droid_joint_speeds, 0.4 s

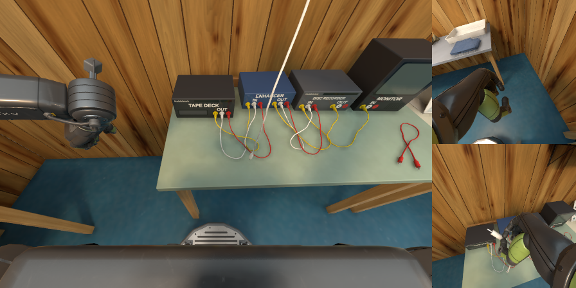R joints 148 35 -84 91 -79 96 -78, 404 -101 1373, 29 50 -82, 87 -50 0, 0, tips 18 37 106, 19 53 108, 6 44 65, -10 42 57, -22 41 52. L joints 133 54 -134 134 -103 104 -1, 385 339 979, 39 7 -92, 19 -98 0, 7, tips 17 -31 106, 18 -63 108, 6 -44 74, -10 -40 66, -22 -39 60. Torso joints 367. Base. Head 0 54. Camera 94 1 1326, 59 0 -81, 0 -100 0

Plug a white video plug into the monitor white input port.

[0.00, 0.00, 0.00, 0.00, 0.00, 0.00, 0.00, 1.00, 0.000, 0.000, 0.000, 0.000, 0.000, 0.000, 0.000, 0.000, 0.000, 0.000, 0.000, 0.000, 0.000, 0.000, 0.000, 0.00, 0.00, 0.00, 0.00, 0.00, 0.00, 0.00, 0.93, 0.000, 0.000, 0.000, 0.000, 0.000, 0.000, 0.000, 0.000, 0.000, 0.000, 0.000, 0.000, 0.000, 0.000, 0.000, 0.000, 0.000, 0.000, 0.000, 0.00, 0.00]
